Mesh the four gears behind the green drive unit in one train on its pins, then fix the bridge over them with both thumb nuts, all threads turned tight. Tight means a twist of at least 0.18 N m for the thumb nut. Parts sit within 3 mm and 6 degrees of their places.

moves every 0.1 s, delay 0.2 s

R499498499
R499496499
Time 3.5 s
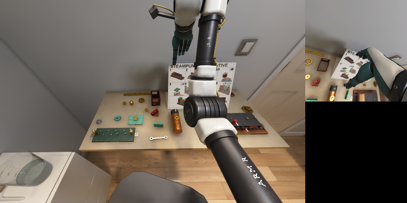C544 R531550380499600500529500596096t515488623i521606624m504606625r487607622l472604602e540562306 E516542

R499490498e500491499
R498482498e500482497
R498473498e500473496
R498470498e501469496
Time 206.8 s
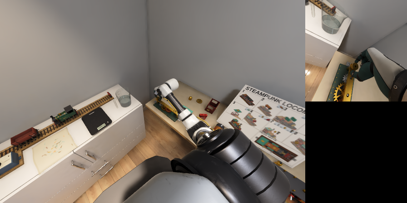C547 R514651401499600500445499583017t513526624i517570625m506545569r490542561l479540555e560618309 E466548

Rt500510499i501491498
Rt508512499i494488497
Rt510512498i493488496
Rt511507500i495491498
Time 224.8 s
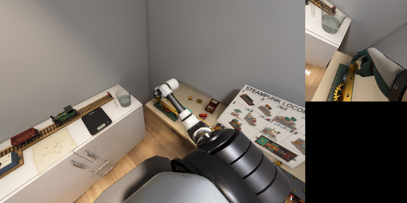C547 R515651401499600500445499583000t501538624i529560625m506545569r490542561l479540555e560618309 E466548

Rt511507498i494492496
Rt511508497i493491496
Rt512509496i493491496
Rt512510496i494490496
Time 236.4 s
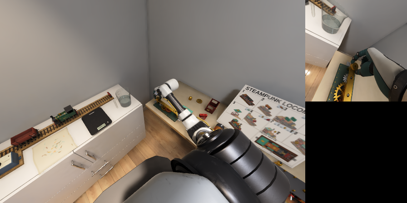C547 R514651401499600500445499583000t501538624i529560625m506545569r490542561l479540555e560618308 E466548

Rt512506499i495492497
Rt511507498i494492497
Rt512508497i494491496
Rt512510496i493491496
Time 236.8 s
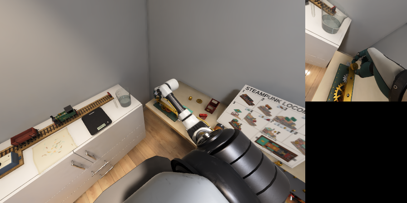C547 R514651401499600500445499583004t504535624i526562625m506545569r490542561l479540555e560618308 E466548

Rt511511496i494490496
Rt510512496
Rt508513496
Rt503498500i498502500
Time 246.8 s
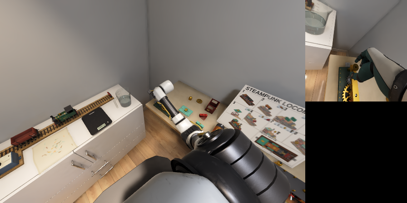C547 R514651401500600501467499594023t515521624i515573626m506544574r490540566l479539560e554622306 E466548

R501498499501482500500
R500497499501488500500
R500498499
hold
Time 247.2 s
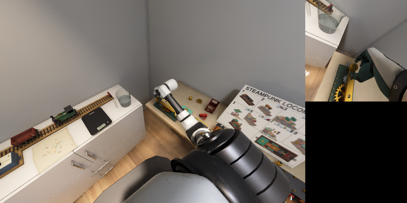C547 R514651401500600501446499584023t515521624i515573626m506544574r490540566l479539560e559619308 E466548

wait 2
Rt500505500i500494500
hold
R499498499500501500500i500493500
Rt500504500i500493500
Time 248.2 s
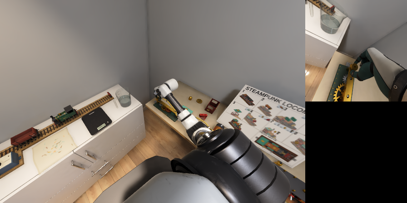C547 R514651401500600501447499585012t515527625i515565627m506544574r490540566l479539560e558619308 E466548

Rt503531487i506466484l501500497
R500498498500502500500t504535485i507463481m500500497r500500497
R499498498500505500500t504535485i506463481m500500497r500500497l501501497
R499498498500508500500m500500497r500500497
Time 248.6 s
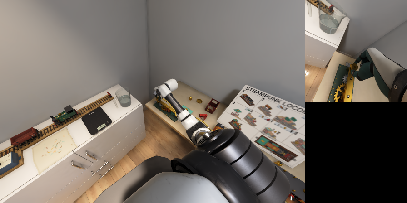C547 R514651401500600501448499585009t515529624i516563626m506544572r490540564l479539557e558619308 E466548

R500498498500510500500t506535484m500500497r500500497l500500498
R500498499500510500500m500500497r500500497l500500498
R500498499500511500500
R500498499500511499500m500500497r500501497l500501498
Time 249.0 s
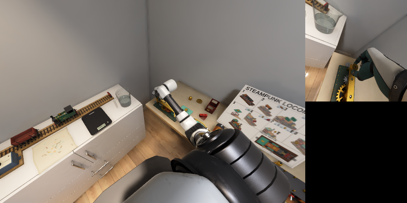C547 R514651401499600501457499590009t513530624i516563626m506544568r490540560l479540555e556620307 E466548

R500498499500511499500
R500498499500510500500t510535484m500500497l500501498
R501498499500510500500
R501498498500510500500t513535484m500501498r500501499l500501499
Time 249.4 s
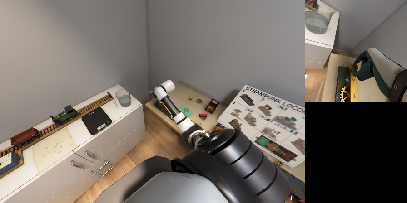C547 R514651401500600501470499596009t510530624i517563626m506544565r490541557l478541552e552622306 E466548

R501498498500508499500
R501498498500506499500
R501498498500505499500t515535484r499501499
R501498498500504500500
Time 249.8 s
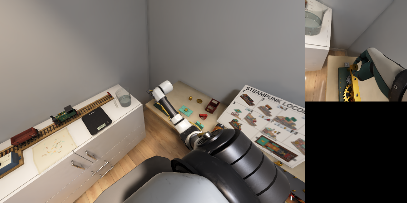C547 R514651401500600501481499598009t509530624i517562626m506545563r490542557l478542551e550623305 E466548

R501498498500504500500
R500498498500500500500
hold
Rt516536483r500501500
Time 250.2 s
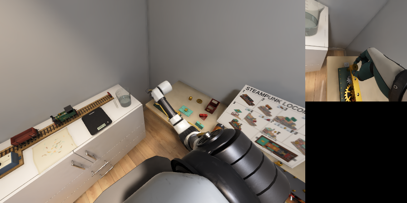C547 R514651401500600501486499599009t510530624i517563626m506545563r490542556l478542551e549623305 E466548

hold
hold
Rt514532487i505466483
Rt507515496i501484495
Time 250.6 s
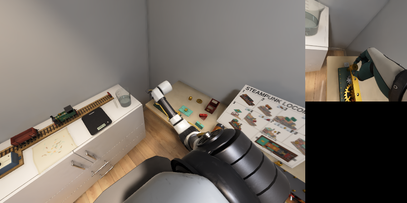C547 R514651401500600501484499599010t512530624i517563626m506545563r490543556l478542551e549623305 E466548

Rt500499500i500501500
Rt500498500i500503500
Rt500496500i500504500
Rt502489500i499511499m500499504r500499502l500499501
Rt503478500i499524498m500498507r500498506l500499503
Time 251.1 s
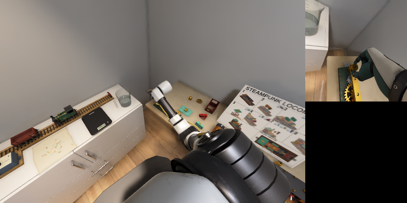C547 R514651401500600501484499599014t511527624i517567626m506545563r490543556l478542551e549623305 E466548

Rt503474500i499527499m500498507r500499504
Rt502482500i499518500m500500506r500497504l501499506
Rm500500505r500498504l501499503
Rl500500503
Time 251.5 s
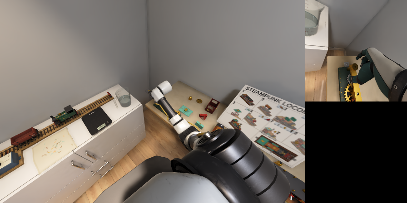C547 R514651401500600501485499599052t514502624i516594625m506543571r490541561l478540555e549623305 E466548

Ri500499500m500500502l500500502
Rr500501502
R499490499
R499477499
R501462499501502501500l501499501
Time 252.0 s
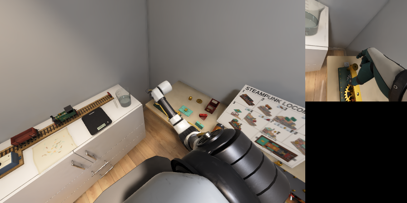C547 R514651401500600501485499599054t514499624i515594626m506543574r490540565l478540559e549623305 E466548

R503453497501505503500
R505455495501509506500
R506465492501513508500
R508476491501516510500
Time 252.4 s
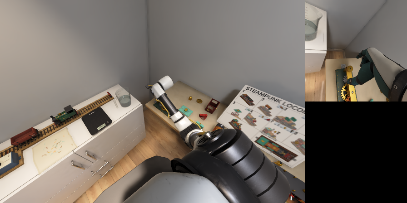C547 R515637400497600502489497599054t514499624i515594626m506543574r490540566l479539560e552620309 E466548

R509482490501517511500
R509485490501517511500
R508486490502517511500
R508486491502517511500
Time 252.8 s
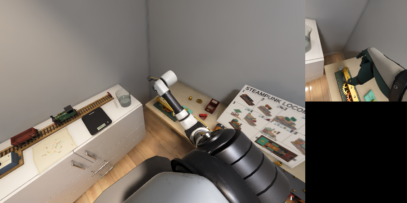C547 R517628397484599506511496599054t514499624i515594626m506543574r490540566l479539560e560618308 E466548

R508486491502517511500
R508487491501516510500
R507487491501516510500
R506488492501514509500
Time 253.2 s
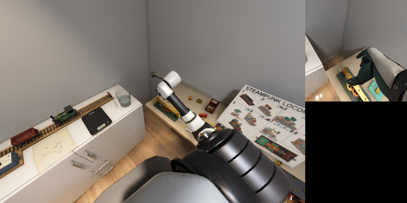C547 R520623395472595514534496594054t514499624i515594626m506543574r490540566l479539560e568616306 E466548

R505490493501512508500
R503493495501507505500
hold
R499498499500501500500
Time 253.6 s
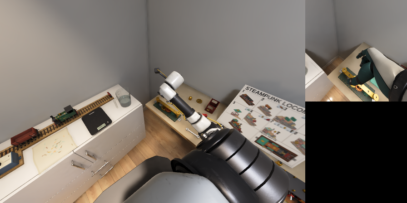C547 R523619392464591521550500586054t514499624i515594626m506543574r490540566l479539560e573614305 E466548

hold
hold
hold
hold
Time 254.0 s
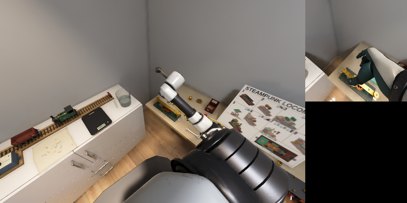C547 R523619392464591522552500586054t514499624i515594626m506543574r490540566l479539560e573614305 E466548

hold
hold
hold
hold
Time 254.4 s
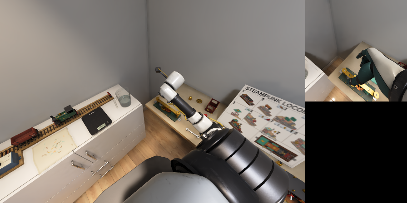C547 R523619392464591522552500586054t514499624i515594626m506543574r490540566l479539560e573614305 E466548

hold
hold
hold
hold
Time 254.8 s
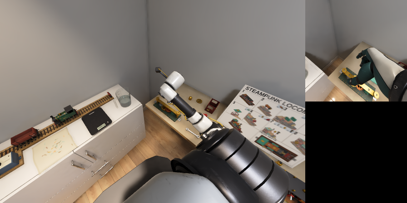C547 R523619392464591522552500586054t514499624i515594626m506543574r490540566l479539560e573614305 E466548

done
